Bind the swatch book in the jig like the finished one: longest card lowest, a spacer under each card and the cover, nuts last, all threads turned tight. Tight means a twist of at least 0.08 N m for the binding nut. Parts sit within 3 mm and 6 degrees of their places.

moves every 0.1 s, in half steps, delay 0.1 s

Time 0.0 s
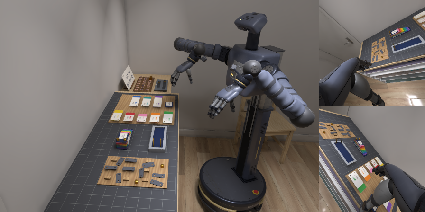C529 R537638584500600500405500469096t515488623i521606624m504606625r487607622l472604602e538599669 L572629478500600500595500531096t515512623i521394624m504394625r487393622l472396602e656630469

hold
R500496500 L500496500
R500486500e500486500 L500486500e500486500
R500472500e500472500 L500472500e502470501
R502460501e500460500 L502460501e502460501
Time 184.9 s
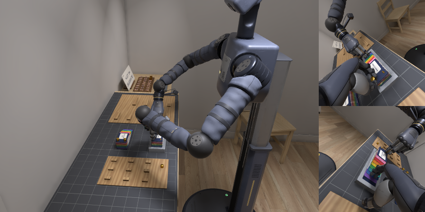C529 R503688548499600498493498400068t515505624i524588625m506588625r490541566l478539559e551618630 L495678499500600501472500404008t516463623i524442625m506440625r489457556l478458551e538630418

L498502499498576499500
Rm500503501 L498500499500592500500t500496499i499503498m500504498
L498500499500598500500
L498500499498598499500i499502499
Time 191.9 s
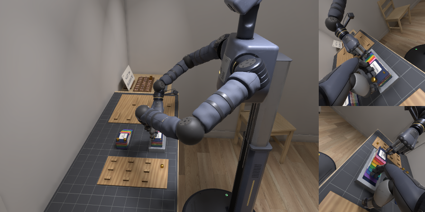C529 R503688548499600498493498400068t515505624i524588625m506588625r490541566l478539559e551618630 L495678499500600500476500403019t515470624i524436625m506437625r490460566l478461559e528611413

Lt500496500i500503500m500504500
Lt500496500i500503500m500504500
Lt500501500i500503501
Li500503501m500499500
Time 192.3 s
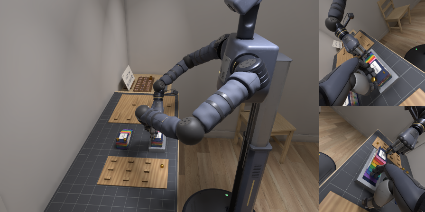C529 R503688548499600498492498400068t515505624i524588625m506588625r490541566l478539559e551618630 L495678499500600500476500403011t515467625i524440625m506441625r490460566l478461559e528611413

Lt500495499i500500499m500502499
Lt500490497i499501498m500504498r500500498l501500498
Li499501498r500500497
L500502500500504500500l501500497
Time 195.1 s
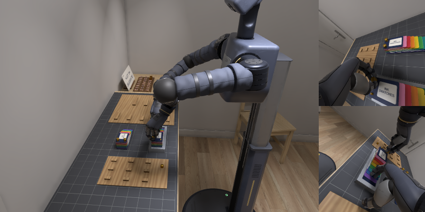C529 R503688547499600498492498400068t515505624i524588625m506588625r490541566l478539559e551618630 L495678500500600499586501551008t515465624i523442624m506443625r490457556l478458551e508588445

L499500504503584499500
L499500502503566499500e516490440
Ri500500501m500502502 L499500502503538499500
hold
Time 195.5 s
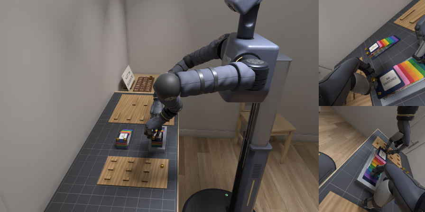C529 R503688548499600499492499400068t515505624i524588625m507588625r490541566l478539559e551618630 L495678499500600499600500490008t516465624i524442625m506443625r490457556l478458551e510581434

hold
hold
Lt500492497i499502499m500504498
Lt500497500i500501500m500501500
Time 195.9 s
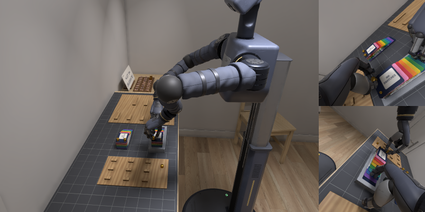C529 R503688548499600498492498400068t515505624i524588626m507588625r490541566l478539559e551618630 L495678499500600499599500485008t516465624i524441625m506443625r490457556l478458551e510581432

Lt500501500i500499500m500499500
Lt500502500i500498500m500498500
Lt500503500i500496500m500497500
Ri500500499m499503501 Lt500504500i500495500m500496500
Li500497500
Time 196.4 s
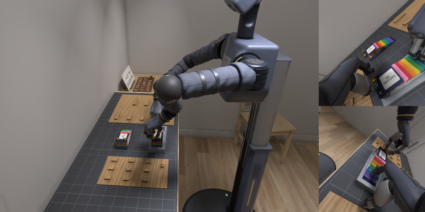C529 R503688547499600498492498400068t515505624i524588626m507588625r490541566l478539559e551618630 L495678500500600500599500485015t516468625i524438625m506440625r490457556l478458551e510581432

Lm500497500
Lr500501502l500501501
Li500499500m500498500r500502506l501502505
L498500499500496500500r500502504l500501504
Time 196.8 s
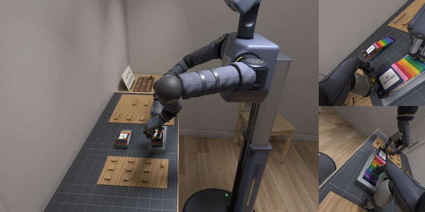C529 R503688548499600498493498400068t515505624i524588625m506588625r490541566l478539559e551618630 L495678500500600500599500485020t516471625i524436625m506436625r490457557l478459551e510582432

L498500499500474500500r500502506l500501503
L497502501500446500500r500501505l501502503
Rm500503501 L497502501500424500500t499500500r500501505
L497500501500408500500r500500502l501501502
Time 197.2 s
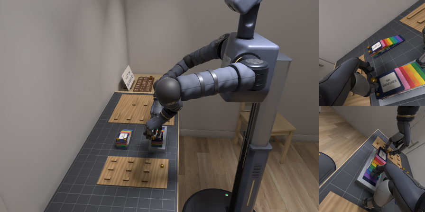C529 R503688547499600498493498400068t515505624i524588625m506588625r490541566l478539559e551618630 L495678500500600500599500513021t516471625i524435625m506435625r490460564l479462557e509585435

L497498501500402500500r500500501l500500501
L497496501498402499500
L497494501498402499500l500499501
L498494499500402500500
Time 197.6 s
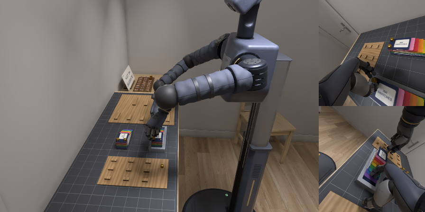C529 R503688548499600498493498400068t515505624i524588625m506589625r490541566l478539559e551618630 L494677500500600500564500577021t515471625i524435625m506435625r490460566l479462558e509596446

L498496499500402500500l500499501e500514538
L498500499501404498500e494492542
Rm501502502 L496500499500404500500e494482532
L496500499500402500500
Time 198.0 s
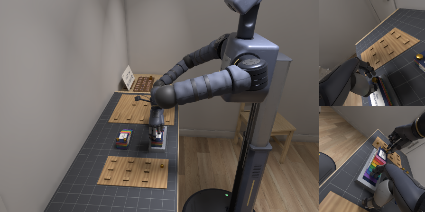C529 R503688548499600498493498400068t515505624i524588625m506589625r490541566l478539559e551618630 L494677500500600500495500600021t515471625i524435625m506435625r490460566l479461559e509599454

L496500499500402500500
L499502496501402498500
Rm500502501 L499502496500402500500
L499502497500402500500
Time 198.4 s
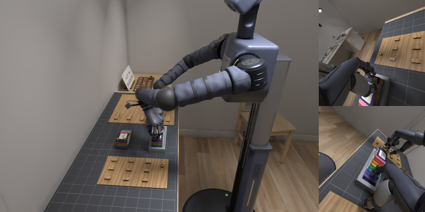C529 R503688548499600498492498400068t515505624i524588625m507588626r490541566l478539559e551618630 L494677500500600500428500569021t515471625i524435625m506435625r490460566l479461559e510602455

L499500497502402501500
L499500497502402501500e512512439
Rm499502501 L499502497500404500500
L499502497500404500500
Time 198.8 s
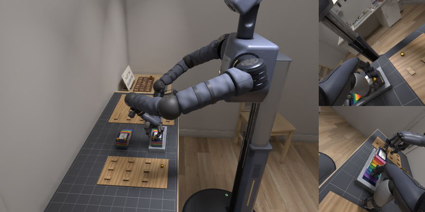C529 R503688548499600498492498400068t515505624i524588625m507588625r490541566l478539559e551618630 L494677499500600500400500501021t515471625i524435625m506435625r490460566l479461559e512606445

L501504498502402501500e534524417
L501506498502402501500
L501508498500402500500
L502508501500404500500
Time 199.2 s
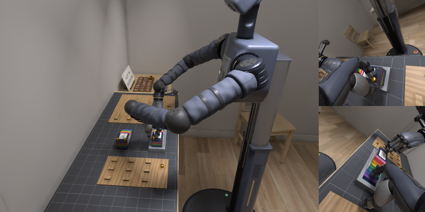C529 R503688548499600498493498400068t515505624i524588625m506588625r490541566l478539559e551618630 L494678499500600499426500433021t515471625i524435625m506435625r490460566l479461559e519610428

L502506501502416501500
L502502501502434501500
L499500502502464501500
hold
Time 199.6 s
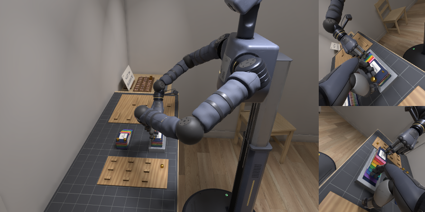C529 R503688547499600498493498400068t515505624i524588625m506588625r490541566l478539559e551618630 L495678499501600500474500403021t515471625i524435625m506435625r490460566l479461559e527611414

L499502502
hold
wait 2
Rm500502501
L501502498
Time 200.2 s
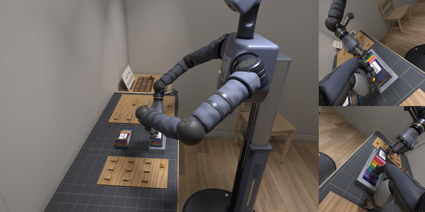C529 R503688547499600498493498400068t515505624i524588625m506588625r490541566l478539559e551618630 L495678499500600501476501403021t515471625i524435625m506435625r490460566l479461559e528611413

hold
Rm501502502
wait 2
Lt500494500i500504501m500504501
Rm500503501
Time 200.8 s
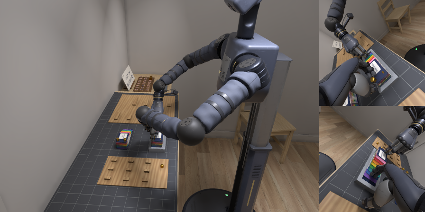C529 R503688547499600498492498400068t515505624i524588625m507588626r490541566l478539559e551618630 L495678499500600501476501403021t515471625i524435625m506435625r490460566l479461559e528611413

Lt500494500i500505500m500505500
Lt500499499m500502499
Lt501495498i499504498m500503498
Lt501491497i499505499m500505498r500500497l500500498
Rm499503501 Lt501488497i499505499m500506498l501500497
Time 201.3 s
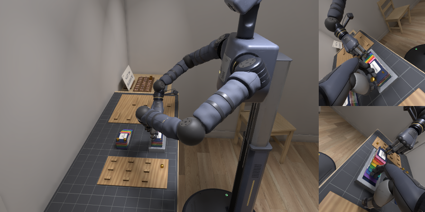C529 R503688548499600498492498400068t515505624i524588625m507588625r490541566l478539559e551618630 L495678499500600501475501403011t515466624i524441625m506439625r490460566l479461559e528611413

Lt501489497r500500497
L497500501500514500500i499504498m500506498r500500497l501499497
L497500501498540499500
L496500501497566501500t500490497r500500497l500500498
